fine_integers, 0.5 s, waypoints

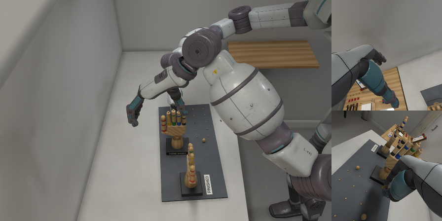R 697 -225 132, 2 1 -100, 17 98 1, 1, tips 21 42 153, 25 73 155, 9 54 80. L 805 205 569, 0 0 -100, -100 0 0, 119, tips 22 14 152, 30 -130 154, 6 -130 154. Base. Camera 841 861 1215, -6 -72 -69, -99 14 -5
69677,-22499,13170,2730,31107,104,121,2137,4171,15263,2459,7301,15471,893,5363,8014,80469,20469,56886,-22154,22201,20,11900,2155,1362,15192,2991,-12962,15359,581,-13012,15448,0,0,0

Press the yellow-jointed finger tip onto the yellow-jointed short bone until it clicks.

74049,-20073,24170,2731,31125,15,0,2237,5181,14962,2560,6298,15071,893,5590,7870,80503,20474,56852,-22218,22215,1,11900,2155,1362,15192,2991,-12960,15360,581,-13011,15448,-59,2,-4
